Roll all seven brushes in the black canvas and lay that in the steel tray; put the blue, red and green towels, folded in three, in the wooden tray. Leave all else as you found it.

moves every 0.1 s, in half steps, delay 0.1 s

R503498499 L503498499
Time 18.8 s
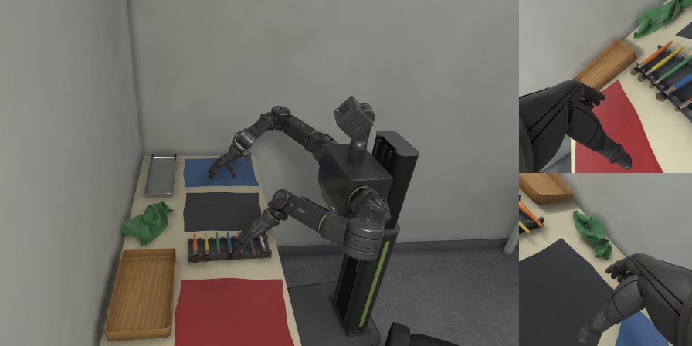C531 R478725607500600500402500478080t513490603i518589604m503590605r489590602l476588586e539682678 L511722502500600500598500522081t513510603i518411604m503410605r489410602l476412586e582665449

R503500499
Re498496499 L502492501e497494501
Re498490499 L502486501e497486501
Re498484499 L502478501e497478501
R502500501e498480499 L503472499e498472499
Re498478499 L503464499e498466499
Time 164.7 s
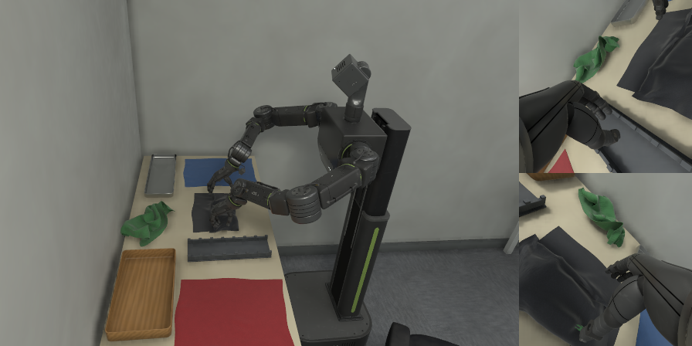C531 R477740603512599502402512486080t512490603i518589604m503590605r490590602l477588586e521682677 L483738547508600498597491476024t513479604i518442605m503443605r489442602l477441592e547666486

R491506475503500481500e478486459
R490508477501500480500e478484457
R490510477501500480500e481488458
R491514477503500481500e484496458
R492522480502500483500e488506458 L502498501
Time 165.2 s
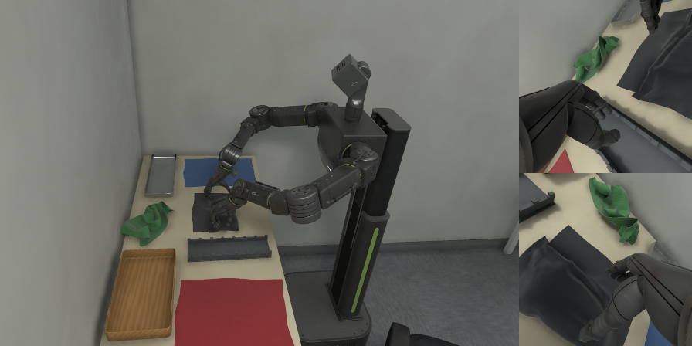C531 R475742597527596504405528487080t512490603i518589604m503590605r490590602l477588586e517679669 L483738547508600498597491476024t513479604i518442605m503443605r489442602l477441592e547666486

R497530485502500488500
R500536491500500491500
R502538496
R503538499499500497500
R503536499501500498500
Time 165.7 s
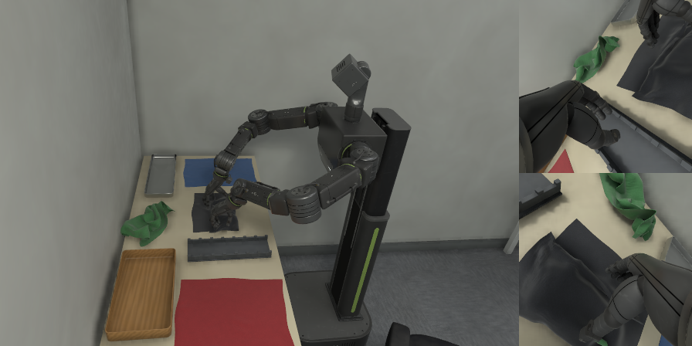C531 R474750595535593505408536487080t512490603i518589604m503590605r490590602l477588586e515682662 L483738547508600498597491476024t513479604i518442605m503443605r489442602l477441592e547666486

R504534500501500498500
R511526501
R517518502
R523510503
R525504504499500502500
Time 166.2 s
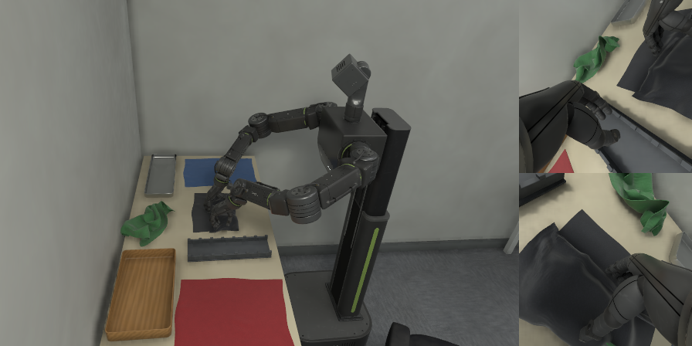C531 R476756595536593505408537487080t512490603i518589604m503590605r490590602l477588586e516685660 L483738547508600498597491476024t513479604i518442605m503443605r489442602l477441592e547666486

R527502505500500504500
R525502504499500506500
R519504503499500511500
R512504502497500514500
R510506503497500519500
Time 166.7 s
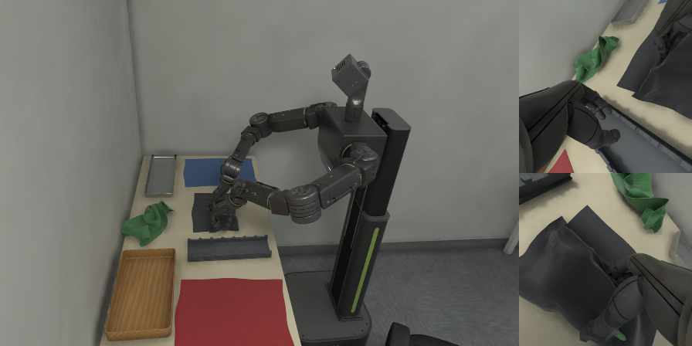C531 R481757595532595505406532487080t512490603i518589604m503590605r490590602l477588586e517686664 L483738547508600498597491476024t513479604i518442605m503443605r489442602l477441592e547666486

R508506502497500519500e503502511
R508508502499500520500
R508506502499500520500
R509508500496500520500
R509506500496500520500
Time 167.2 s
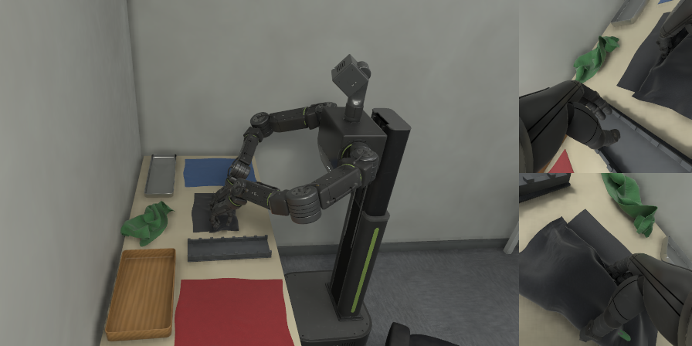C531 R482759596517598503402518487080t512490603i518589604m503590605r490590602l477588586e519687667 L483738547508600498597491476024t513479604i518442605m503443605r489442602l477441592e547666486

R508506502496500520500
R508506502497500519500
R506506501498500517500
R506504501497500514500
R504504500t501500500
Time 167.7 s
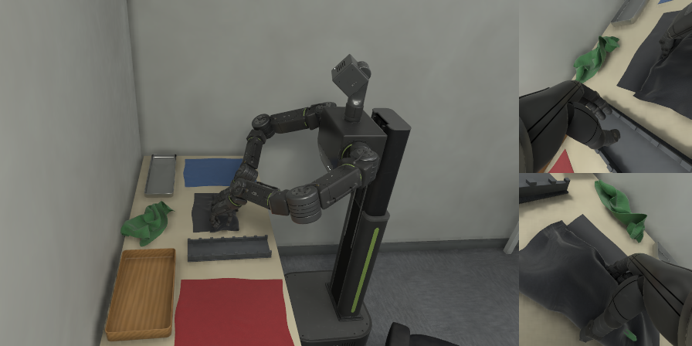C531 R482760596503600500401503486080t512490603i518589604m503590605r490590602l477588586e521690669 L483737547508600498597491476024t513479604i518442605m503443605r489442602l477441592e547666486

R503502499500500504500
hold
hold
R502498501
Rt500501500
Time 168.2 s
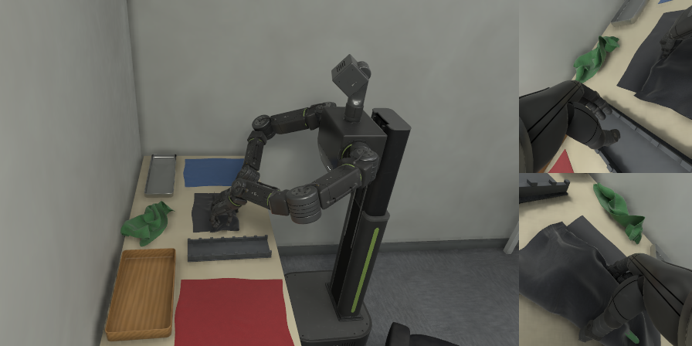C531 R482761595500600500401500486080t513489603i518589604m503590605r490590602l477588586e521691669 L483738547508600498597491476024t513479604i518442605m503443605r489442602l477441592e547666486

Rt500502500
R501500503
Rt500502501
Rt500502501
R501498503t500503501
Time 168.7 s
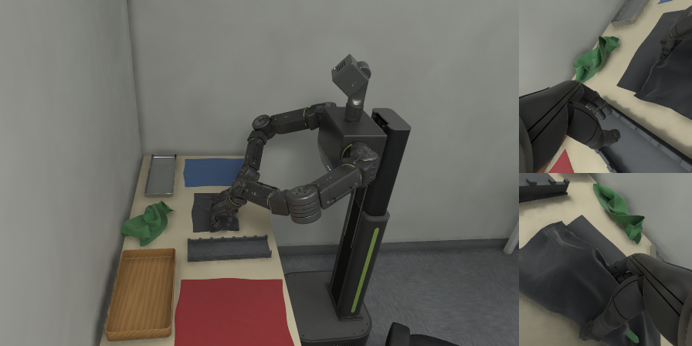C531 R482761596500600500401500486080t513491603i518589604m503590605r490590602l477588586e521691669 L483738547508600498597491476024t513479604i518442605m503443605r489442602l477441592e547666486

Rt500504501
R502498501t500504501
hold
Rt500502500
Rt500501500i499499500
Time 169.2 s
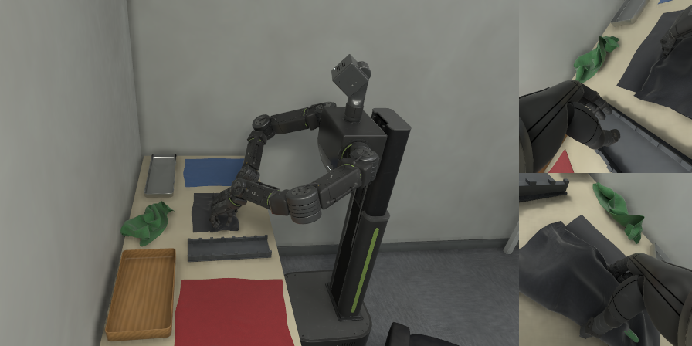C531 R482761596500600500401500486080t513493604i518590604m503590605r490590602l477588586e522691670 L483738547508600498597491476024t513479604i518442605m503443605r489442602l477441592e547666486

Rt500502500i500501500m500494501r500499500l499497502
Ri500497501r499494502l498495503
Ri502494502m499494501r498494502
Ri503494502m499494500r497494501l499495502
Ri502494501r498494501l499495502
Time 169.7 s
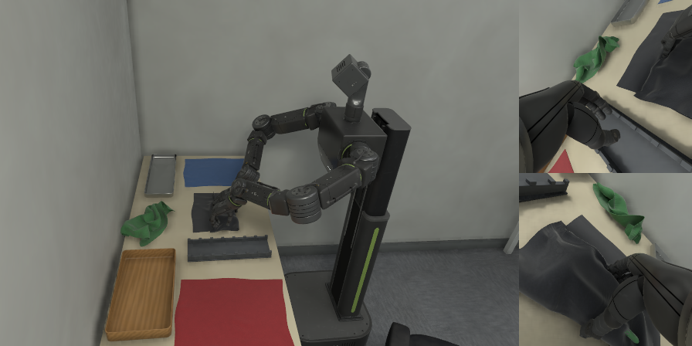C531 R482761596500600500401500486080t513493603i519588605m503584606r488585604l475583588e522691670 L483738547508600498597491476024t513479604i518442605m503443605r489442602l477441592e547666486

Ri501494502m500495501r499494501l499495502
Rm500496501r500494501l499495502
Ri500494502m500496501r500494501l499495502
Rm500495500r500494501l499495502
Rm500495500r500494500l499495501
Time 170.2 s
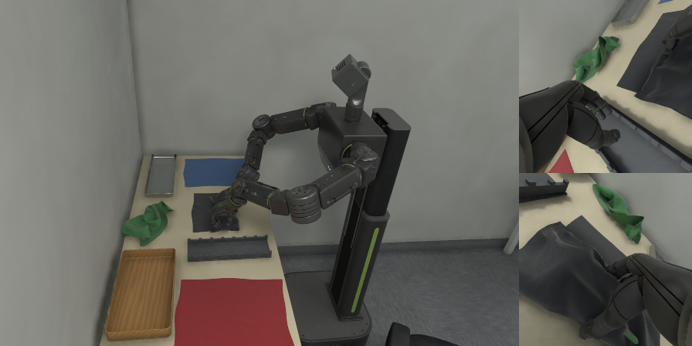C531 R482761596500600500401500486078t514492603i520585606m502580607r486578605l473575592e521691670 L483738547508600498597491476024t513479604i518442605m503443605r489442602l477441592e547666486

Ri500494501m500495500r501494500l499495501
Ri499494501m500496500r501494500l500495501
Ri499494501m500496501r501494500l500495501
Ri499494501m500497501r500494500l500495501
Ri500494501m500496501r500494500l500495501
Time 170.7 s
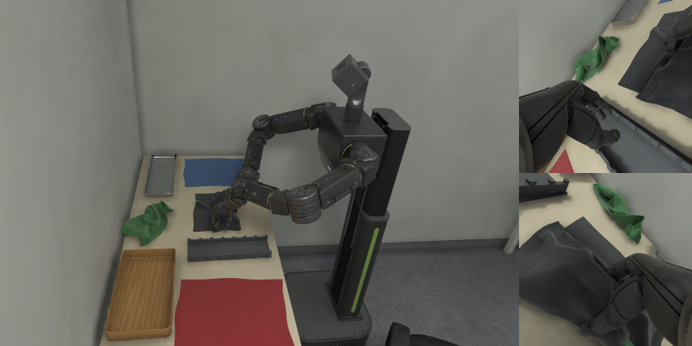C531 R482761596500600500401500486067t514494603i519576608m502572607r487568605l472567594e522691670 L483738547508600498597491476024t513479604i518442605m503443605r489442602l477441592e547666486

Ri500494500m500496500r501494499l501495500
Ri500493500m500494500r501493499l501495500
R502498501499500497500i499493500m500494500r501493499l501497500
R500496500501500494500i499493500m500495500r501493499l501496500
R499496502501500489500i499493500m500495500r501494498
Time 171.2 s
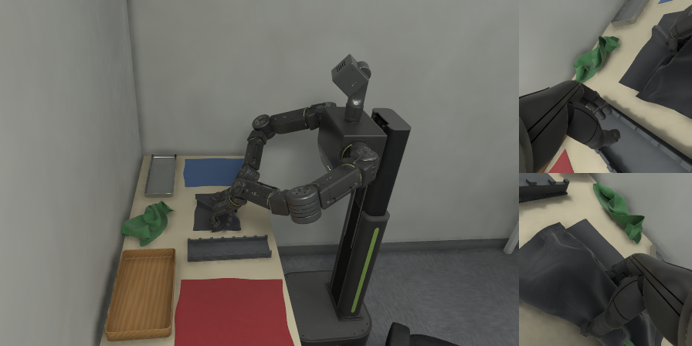C531 R482761596501600500401501486058t513494604i519565608m502565608r488559604l473560594e522691670 L483738547508600498597491476024t513479604i518442605m503443605r489442602l477441592e547666486

R500494500503500486500i500493499m500495499r501494498
R499494502502500483500i500493499m501495499r501494499l501499500
R498492499502500483500i500493499m501495499
R497492501502500483500i499493499m500495500e488480489
R497490501502500483500m500495500r500499499e489482487
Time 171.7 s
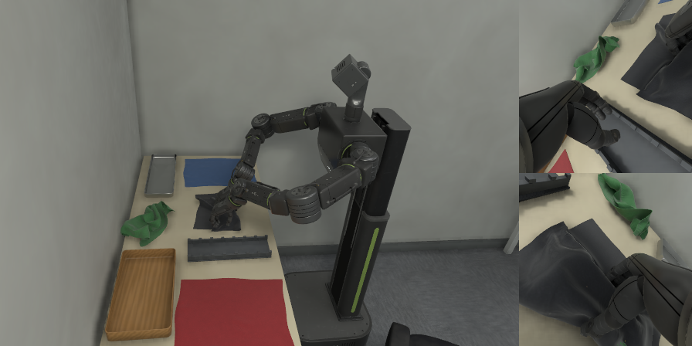C531 R482760596512599502402512486049t513494604i518556607m503558607r490550603l475557594e520689669 L483738547508600498597491476024t513479604i518442605m503443605r489442602l477441592e547666486

R498492499501500485500m500495499
R498492499502500488500m500495498
Rm500495498
Rm500497499
hold
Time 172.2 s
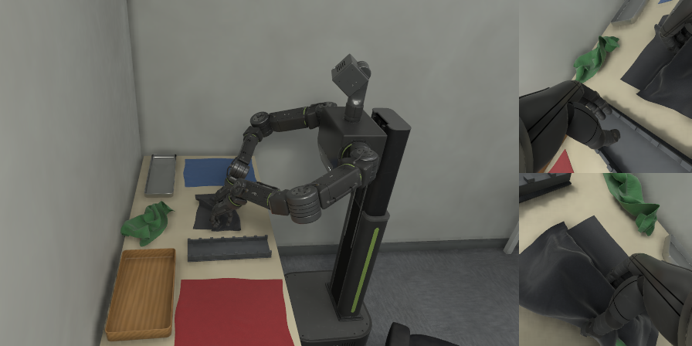C531 R482758596522598503403522486044t513494603i518552607m503550605r490550602l475557594e519687667 L483738547508600498597491476024t513479604i518442605m503443605r489442602l477441592e547666486

hold
hold
R497496501499500497500
R493490501
R489486499500500496500
R488484498502500492500
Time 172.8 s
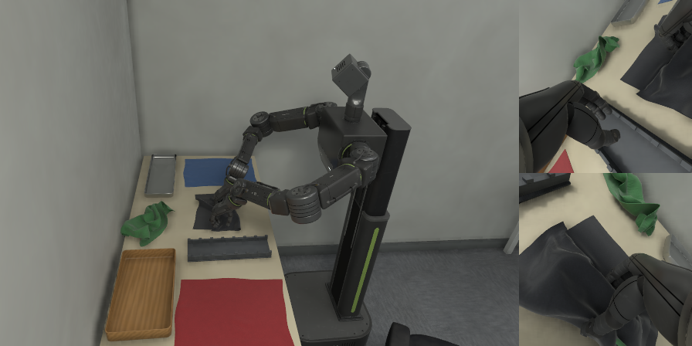C531 R481758596523597503404523486043t513494603i518552607m503549605r490550602l475557594e518686666 L483738547508600498597491476024t513479604i518442605m503443605r489442602l477441592e547666486

R485486499501500489500
R483488498503500486500
R483494498503500481500
R483498498503500477500
R482504500504500471500
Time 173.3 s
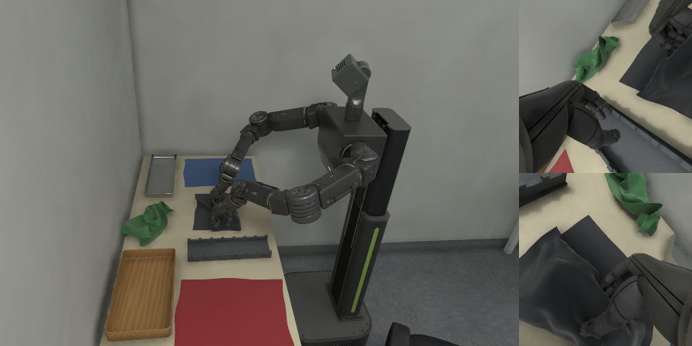C531 R478755595532595505406532487043t513494603i518551607m503549605r490550602l475557594e517684663 L483738547508600498597491476024t513479604i518442605m503443605r489442602l477441592e547666486

R483506498505500464500
R488506498504500462500e486496436
R492506498504500462500e486488432
R492506498505500464500e490490425
R494508499506500467500e495496419
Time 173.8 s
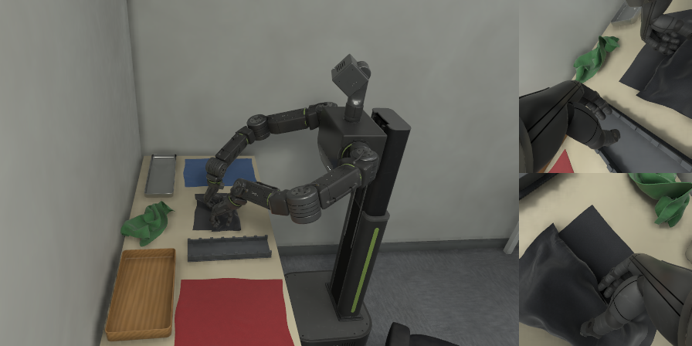C531 R475757595556583508418556488043t513494604i518551607m503549605r490550602l475557594e514684652 L483738547508600498597491476024t513479604i518442605m503443605r489442602l477441592e547666486

R496508500504500471500e500502419
R499508502503500472500e506506415
R501510503503500477500e513512407
R502508501503500481500e522516406
hold
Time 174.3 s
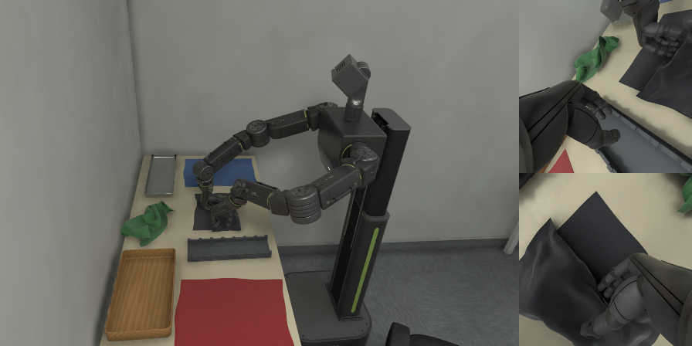C531 R474758595574567510434575491043t513494604i518551607m503549605r490550602l475557594e514684634 L483737547508600498597491476024t513479604i518442605m503443605r489442602l477441592e547666486

hold
hold
R504498505500500500500
hold
hold
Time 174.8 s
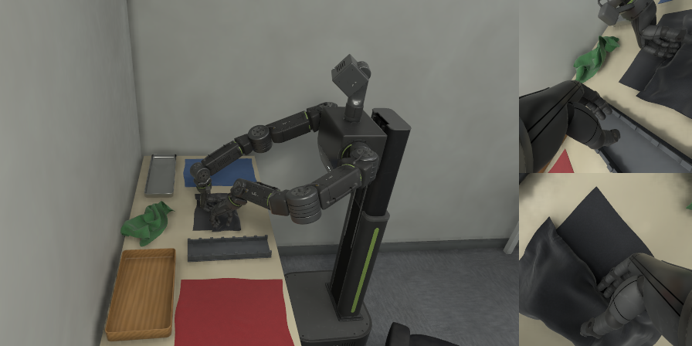C531 R474759595577563511437578491043t513494604i518551607m503549605r490550602l475557594e516685627 L483738547508600498597491476024t513479604i518442605m503443605r489442602l477441592e547666486

hold
hold
hold
R495488504499500502500t499511503i500518499m501523500r500520500l502513498 Lt500505500i500494500m500494500r500494500l500494500
R486480506500500504500t499509501i500524499m501533499r500521501l502516498 Lt500511500i500489500m500488500r500489500l500488500
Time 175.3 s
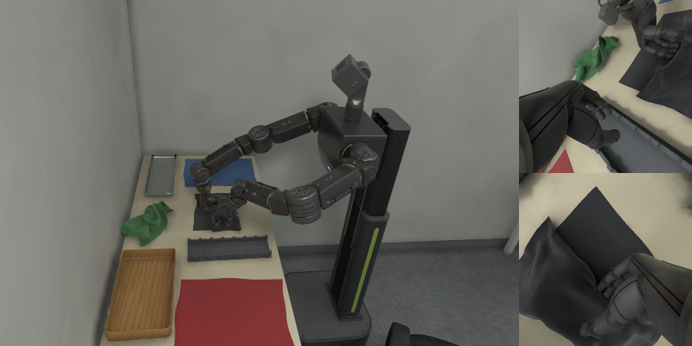C531 R474759595577563511438578491043t513495604i518552607m503549605r490550602l475557594e516685627 L483738547508600498597491476025t513480604i518442606m503442605r489442602l477440592e547666486

R485472510496502512500t500501500i500526498m501541496r500525500l500519497e481470544 Lt500516500i500484500m500484500r500487500l500485499
R493472517492504519500t500491499i500523499m501537496r500520500l500517495e467454598 Lt500518500i500483500m500483500r500484500l500485497
R501474523489506521500t500487498i500523496m501537492r500519499l501513495 Lt500518500i500482500m500483500r500484499l500486496
R506474523488508523500i500520493m500529492l501509495 L499500506t500516499i500485499m500484500r500483499l500488495
R507474522488508523500m500522494 L500498513503496499500
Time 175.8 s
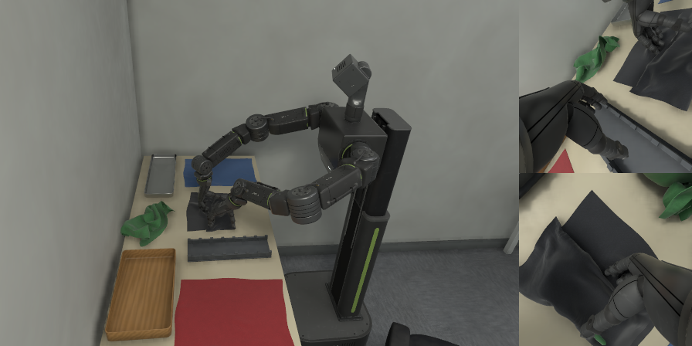C531 R471753597569572507429569490080t513492604i518589604m505594601r490587602l476584588e512678639 L483738547508600498597491476074t513504605i518416606m503418606r489419602l477418589e547666486

R509472518487508525500i500501500m499512497l500503498 L501498523506492497500l500496498
R509470518487508525500i500496502m499495504 L501498541510484494500
R510470519487508525500m499484507 L500498556514478491500
R513472523484506526500i500497501m499481507 L497500566516476490500
R517476524482506526500m499487505 L498504569518474491500
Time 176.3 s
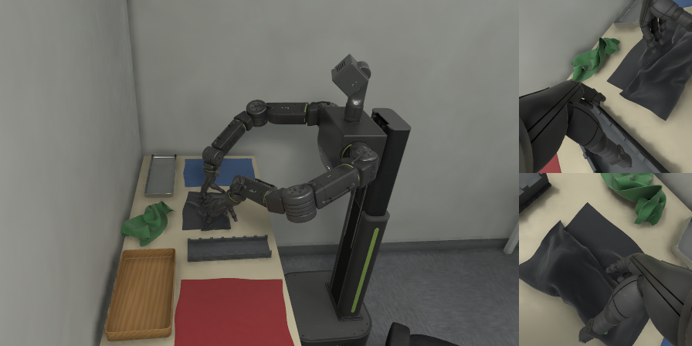C531 R472748600554584496416553488080t513489603i517590604m504600602r490590602l477585587e512670658 L482737555512599506598489485081t513510603i518413605m503410606r489410602l477412586e544668489

R521480525481506528500 L498506569517476493500
R527482526480508530500 L500508565517476493500e474518541
R527484526478508529500m500499500 L499510563516478495500
R528484524479506527500e534494570 L498514560516478495500
R524488519482504522500e528498553 L499516558516480495500
